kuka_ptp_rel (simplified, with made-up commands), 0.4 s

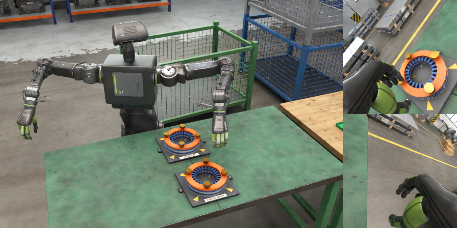R joints 95 111 -98 124 71 -55 28, 339 -478 168, 0 1 -100, 99 -17 0, 46, tips 15 17 125, 23 77 125, 6 77 125, -10 41 66, -21 39 60. L joints 64 106 -69 117 83 -47 17, 376 475 194, 1 1 -100, -100 0 -1, 44, tips 15 -17 124, 21 -77 126, 4 -76 125, -13 -77 122, -28 -79 109. Torso joints 446. Base. Camera 1762 397 1217, -84 -8 -53, -9 100 -1

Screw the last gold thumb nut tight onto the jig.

R: GRIP(45.4)
L: PTP_REL {A1 0.00, A2 -0.07, A3 0.10, A4 -0.20, A5 0.16, A6 -0.08, A7 -0.20}
L: GRIP(44.1)
